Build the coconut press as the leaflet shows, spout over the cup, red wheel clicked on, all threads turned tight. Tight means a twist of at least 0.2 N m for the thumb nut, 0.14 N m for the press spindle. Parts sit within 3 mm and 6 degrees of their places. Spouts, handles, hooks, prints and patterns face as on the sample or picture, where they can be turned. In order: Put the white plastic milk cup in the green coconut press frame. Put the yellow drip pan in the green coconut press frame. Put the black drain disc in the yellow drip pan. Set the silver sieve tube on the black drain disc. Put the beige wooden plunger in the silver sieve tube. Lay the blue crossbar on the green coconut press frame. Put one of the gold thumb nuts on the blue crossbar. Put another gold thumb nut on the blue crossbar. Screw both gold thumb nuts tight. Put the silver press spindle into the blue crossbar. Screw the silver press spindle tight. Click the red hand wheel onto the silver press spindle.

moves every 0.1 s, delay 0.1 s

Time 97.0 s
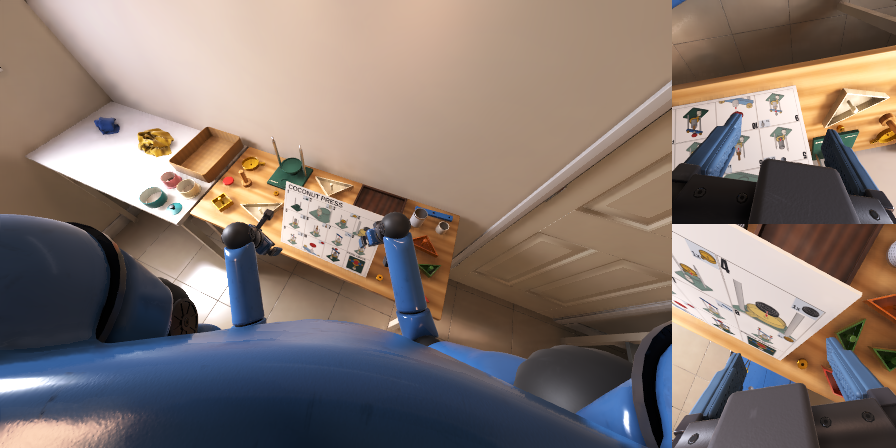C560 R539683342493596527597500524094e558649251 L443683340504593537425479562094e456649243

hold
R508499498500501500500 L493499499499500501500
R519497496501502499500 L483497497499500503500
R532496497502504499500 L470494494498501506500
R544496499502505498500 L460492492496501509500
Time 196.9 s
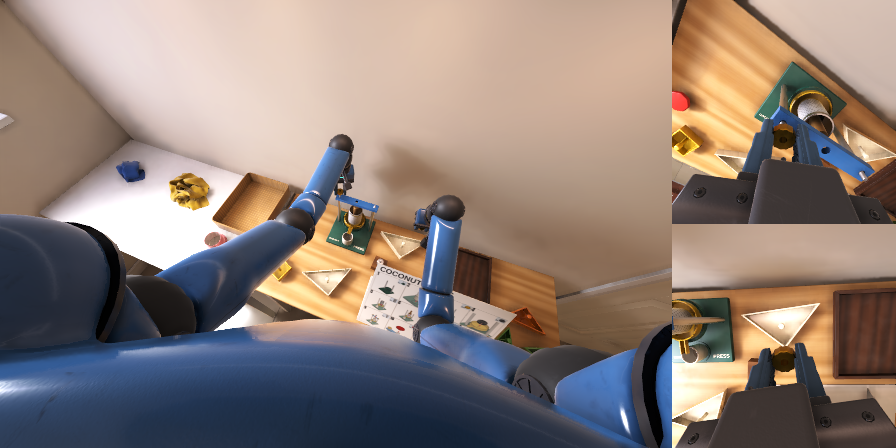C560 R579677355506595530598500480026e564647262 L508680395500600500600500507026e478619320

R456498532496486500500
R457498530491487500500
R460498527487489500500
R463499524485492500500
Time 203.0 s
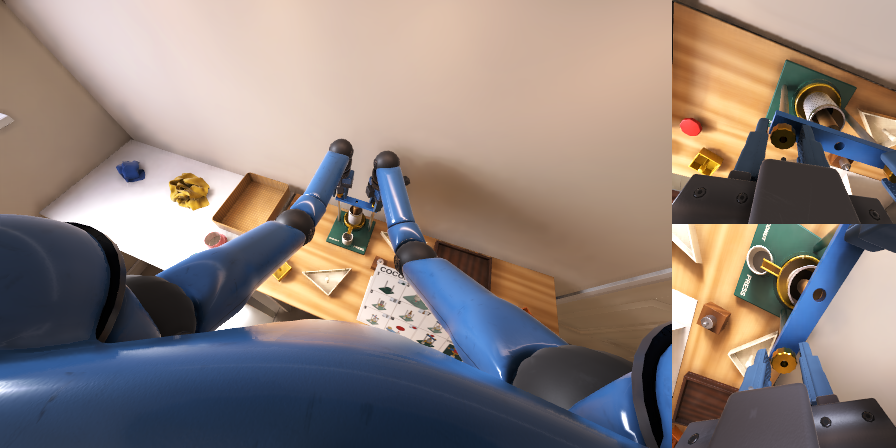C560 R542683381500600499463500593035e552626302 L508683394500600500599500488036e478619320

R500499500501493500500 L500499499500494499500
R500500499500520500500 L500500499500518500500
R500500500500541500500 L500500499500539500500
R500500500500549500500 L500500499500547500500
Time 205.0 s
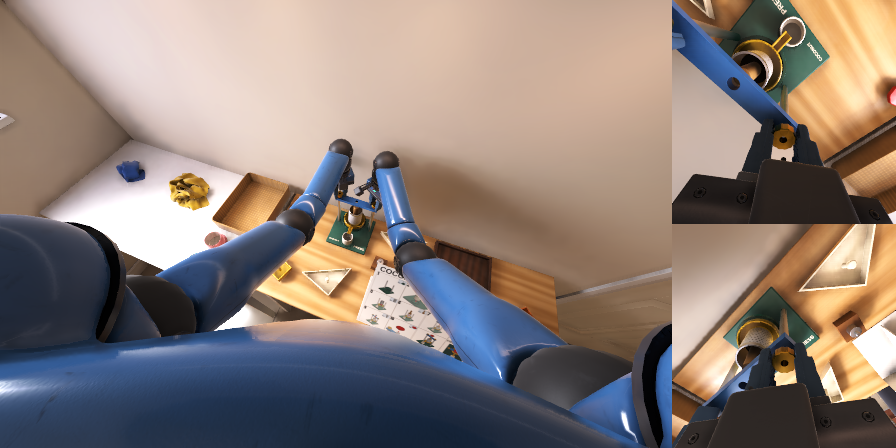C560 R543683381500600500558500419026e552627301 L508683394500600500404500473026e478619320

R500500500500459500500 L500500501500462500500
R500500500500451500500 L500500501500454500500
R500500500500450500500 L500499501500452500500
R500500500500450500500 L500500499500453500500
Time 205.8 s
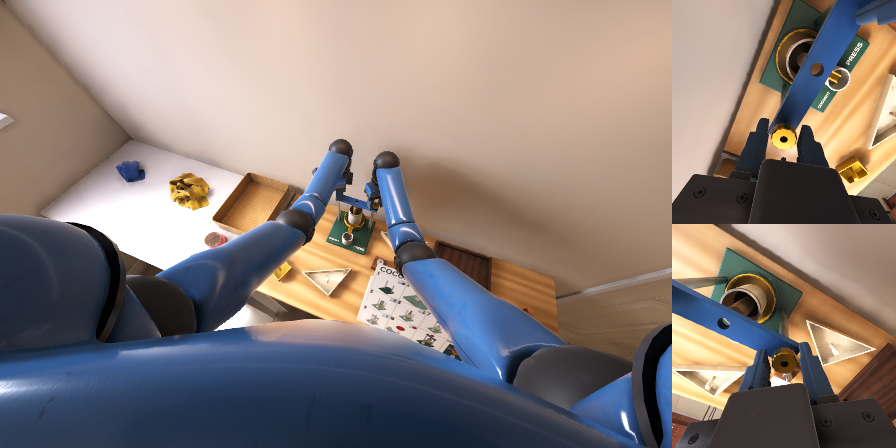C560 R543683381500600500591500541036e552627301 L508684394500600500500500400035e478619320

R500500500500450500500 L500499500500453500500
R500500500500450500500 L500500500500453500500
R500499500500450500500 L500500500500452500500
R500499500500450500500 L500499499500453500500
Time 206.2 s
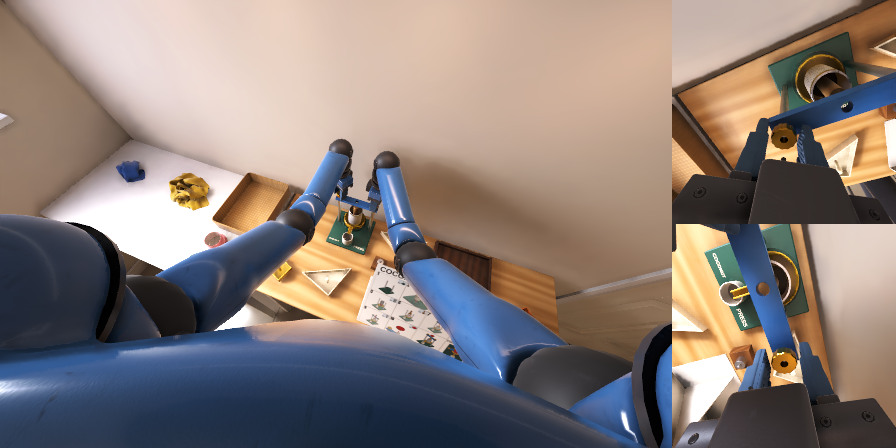C560 R543684381500600500537500593036e553626301 L508684394500600500566500425035e478619320

R500500500500450500500 L500499499500453500500
R500500499500450500500 L500500500500453500500
R500499499500453500483 L500500500500456500484
R500499500501471500500 L500500500500473500500
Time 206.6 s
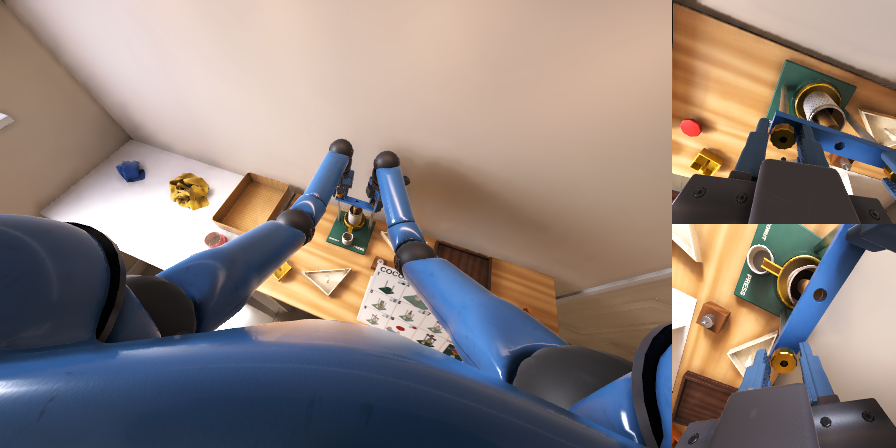C560 R543683381500600499462500593036e553626302 L508684394500600500599500488035e478619320

R500500500501490500500 L500500500500491500500
R500500500
L500499499500500499500
hold
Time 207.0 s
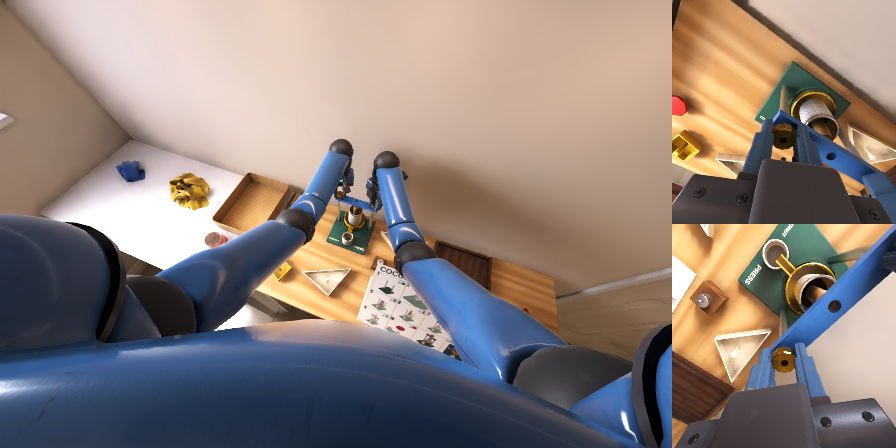C560 R543683381500600500447500585026e553626301 L508684394500600500600500504026e478619320

L500499499500500500493
hold
hold
R500500500500522500500 L500499500500520500500
R500500500500543500500 L500499500500541500500
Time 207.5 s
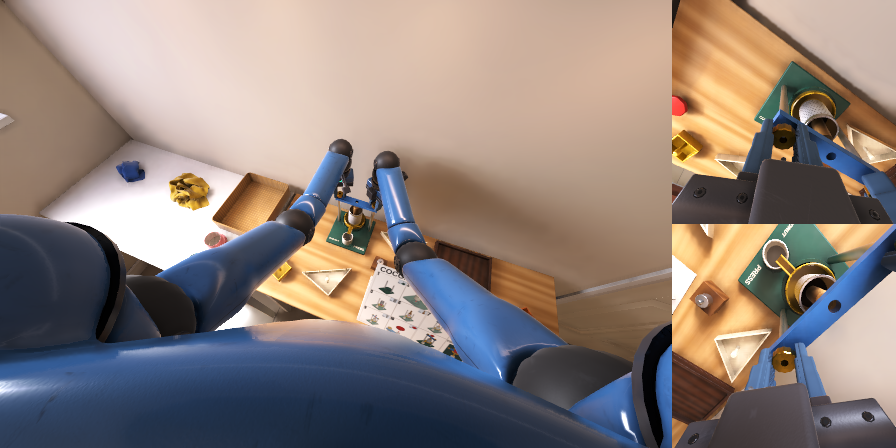C560 R543683381500600500451500587026e553627301 L508684394500600500600500500026e478619320

R500500500500549500500 L500500500500547500500
R500500500500550500500 L500500500500547500500
R500500500500551500500 L500500500500547500500
R500500500500551500500 L499500500500547500500
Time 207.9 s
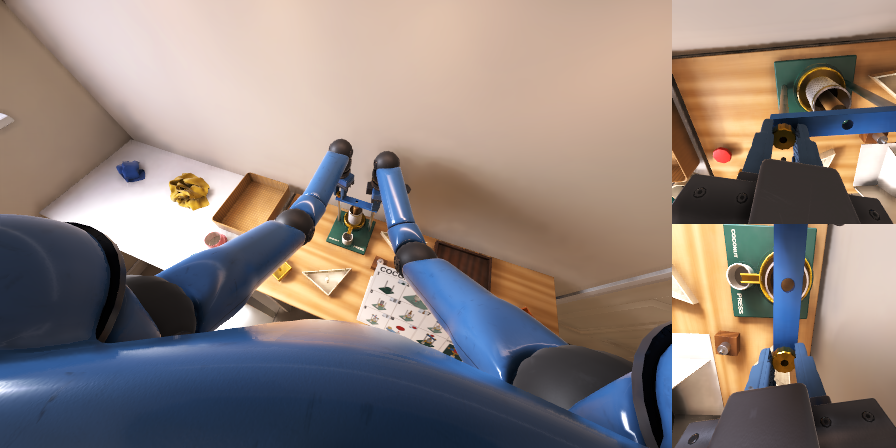C560 R543683381500600500524500597026e552627301 L508684394500600500575500434026e478619320

R500500500500550500500 L499500500500547500500
R500500500500550500500 L499500500500548500500
R500500500500550500500 L499500500500548500500
R500500500500550500500 L499500500500547500500
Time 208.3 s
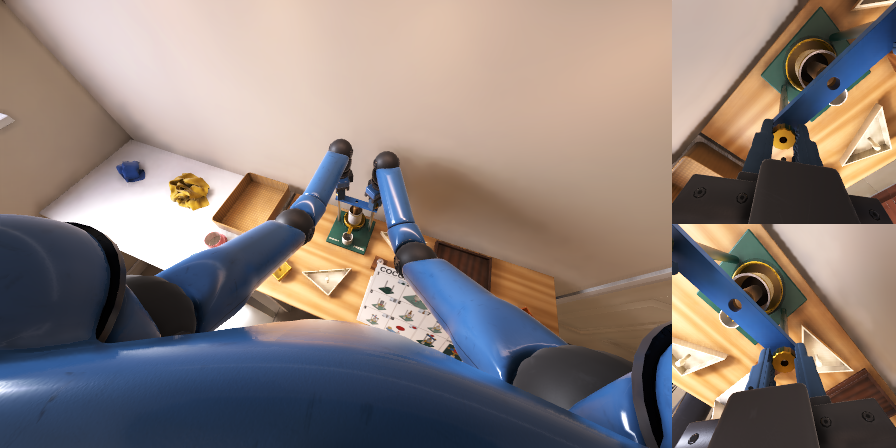C560 R543683381500600500585500552026e552627301 L508684394500600500512500401026e478619320

R500500500500550500500 L499500500501547500500
R500500500500550500500 L499500500501547500500
R500500500500551500500 L499500501500547500500
R500500500500551500500 L499500501500547500500
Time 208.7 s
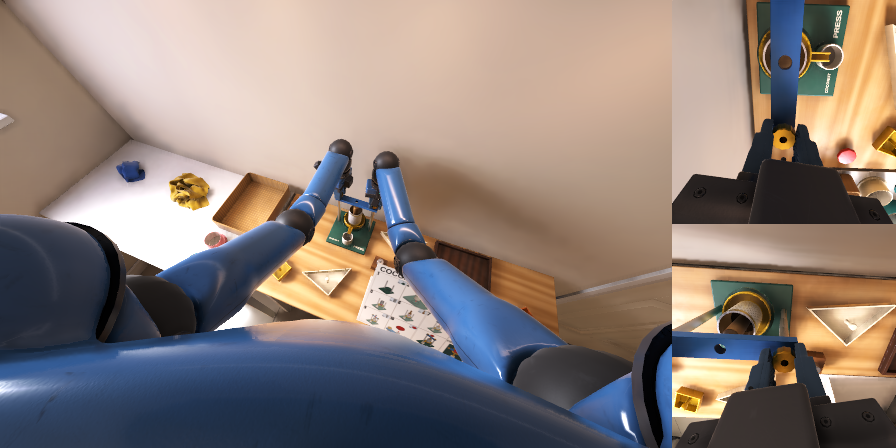C560 R543683381500600500598500478026e552627301 L508684394500600500443500418026e478619320

R500500500500550500500 L499500501501547500500
R500500500500546500510 L499500501501544500510
R500500500500529500509 L500500501501527500509
R500500500500506500500 L500500501500506500500
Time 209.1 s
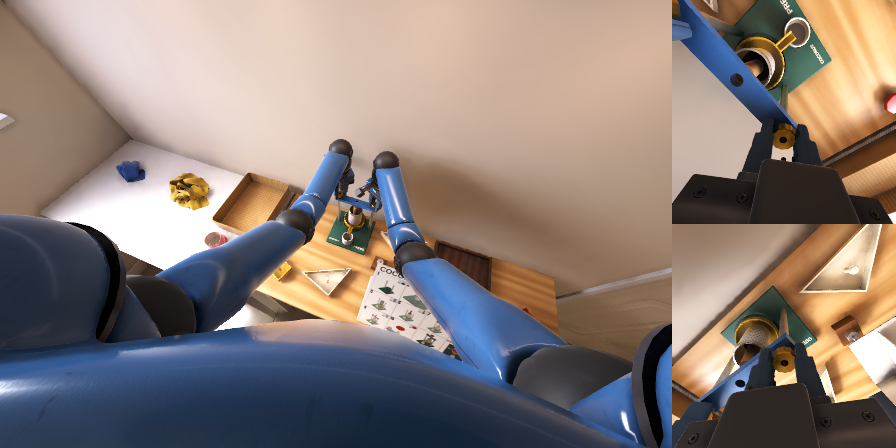C560 R543684381500600500560500420026e552626301 L508684394500600500404500471026e478619320

R500500500500479500500 L500500501500481500500
R500500500500459500500 L500500500501461500500
R500500500500452500500 L500499500501454500500
R499499500500450500500 L500499499500453500500
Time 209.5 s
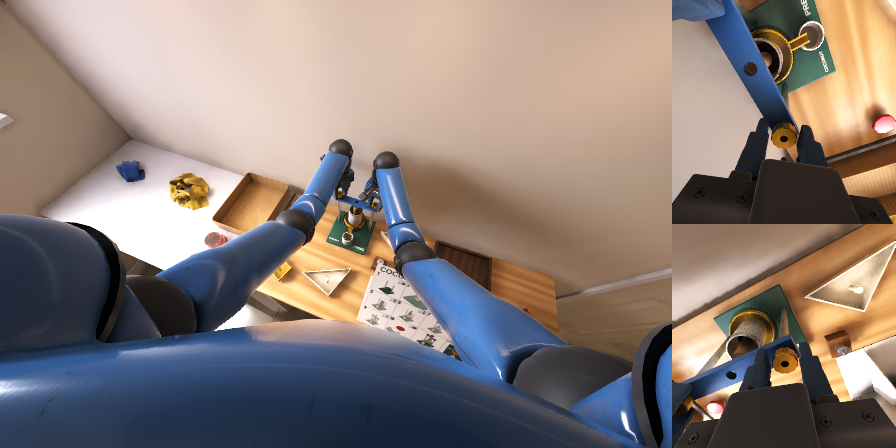C560 R543684381500600500586500448035e552627301 L508684394500600500421500438035e478619320

R499499500500450500500 L500499499500453500500
R500500500500450500500 L500500500500453500500
R500500500500450500500 L500500500500453500500
R500499500500450500500 L500500500500453500500
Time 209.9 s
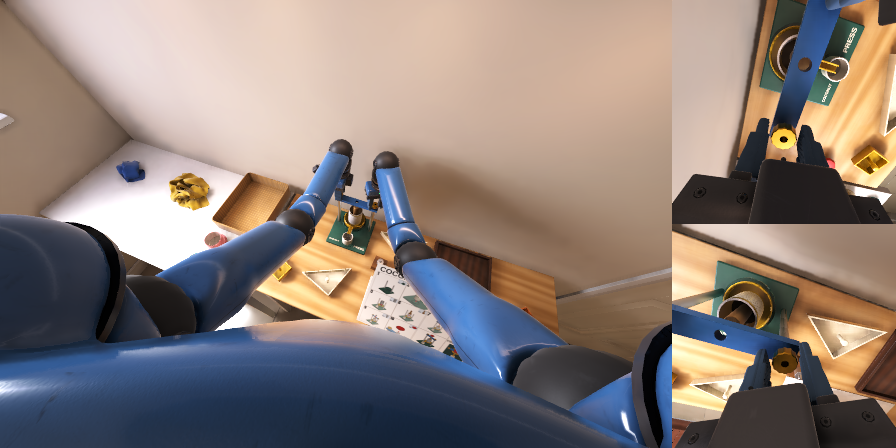C560 R543684381500600500597500523035e552626301 L508684394500600500482500402035e478619320

R500499499500450500500 L500500500500453500500
R500500499500450500500 L500499500500453500500
R500500499500450500500 L500499499500453499500
R500499500500450500500 L500499499500453499500
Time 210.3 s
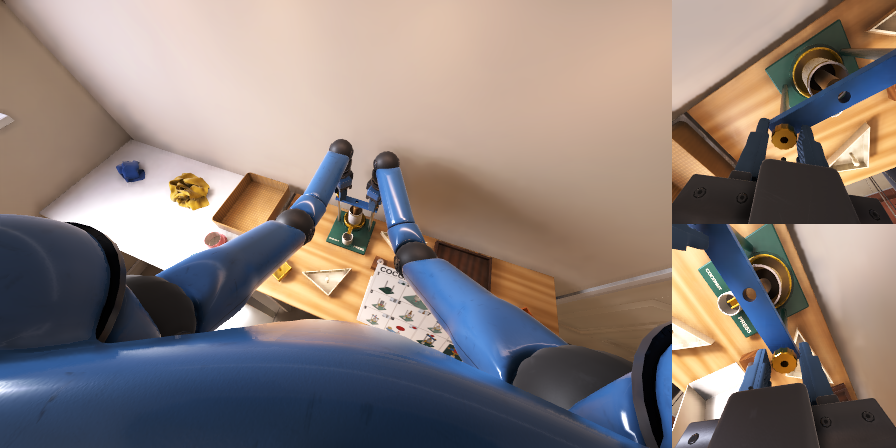C560 R543684381500600500554500584035e552627301 L508684394500600500552500415035e478619320

R500499500500450500500 L500500500500453500500
R500500500500450500500 L500500500500453500500
R500500500500450500500 L500500500500453500500
R500500500500454500484 L500499500500456500484
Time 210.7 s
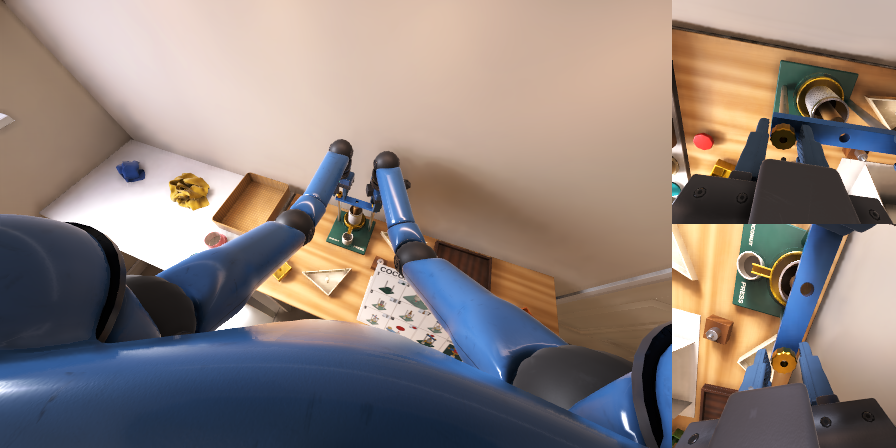C560 R543684381500600500480500598035e553626301 L508684394500600500596500471035e478620320

R500499499500471500500 L500499500500473500500
R500499499500493500500 L500500499500494500500
R500500500500520500500 L500500499500518500500
R500500500500541500500 L500500499500538500500
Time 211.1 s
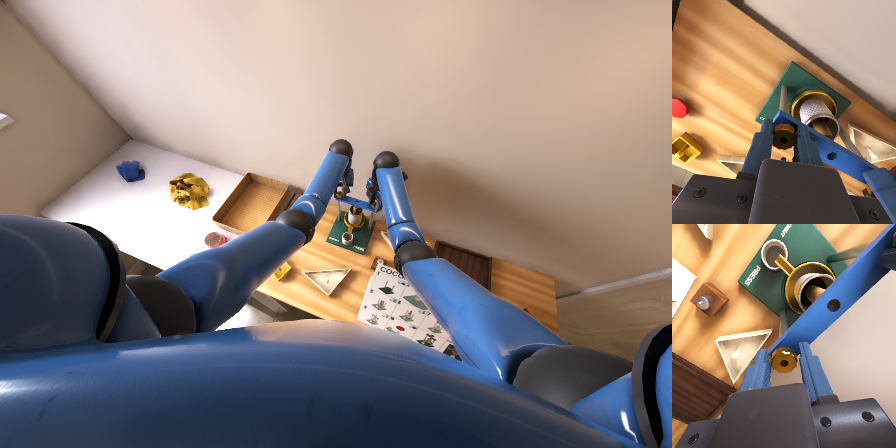C560 R543684381500600499453500588035e552626301 L508684394500600500600500498026e478619320

R500499500500549500500 L500500499500546500500
R500500499500550500500 L500500499500547500500
R500500499500550500500 L500500499500547500500
R500500500500550500500 L500500500500548500500
